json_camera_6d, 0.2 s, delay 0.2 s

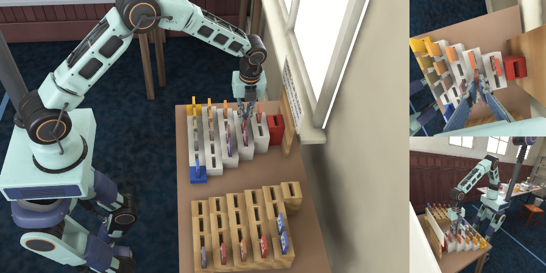R 132 -63 1380, -1 63 78, 100 -5 5, 8. Base. Camera 1153, 0 -63 -78
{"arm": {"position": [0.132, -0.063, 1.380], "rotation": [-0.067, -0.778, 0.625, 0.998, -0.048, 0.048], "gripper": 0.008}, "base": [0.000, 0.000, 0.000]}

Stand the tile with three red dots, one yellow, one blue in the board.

{"arm": {"position": [0.132, -0.054, 1.391], "rotation": [-0.067, -0.778, 0.625, 0.998, -0.049, 0.046], "gripper": 0.000}, "base": [0.000, 0.000, 0.000]}
